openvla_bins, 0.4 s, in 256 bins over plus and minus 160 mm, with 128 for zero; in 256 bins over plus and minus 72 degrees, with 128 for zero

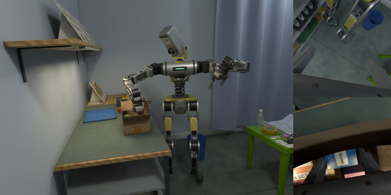R -36 167 1384, 19 95 25, 17 22 -96, 61. L 512 -89 1444, -20 75 63, 87 -17 47, 110. Base. Camera 556, -6 -97 -23

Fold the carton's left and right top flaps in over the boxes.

125 90 120 128 128 128 142 128 128 128 128 128 128 255 128 128 128
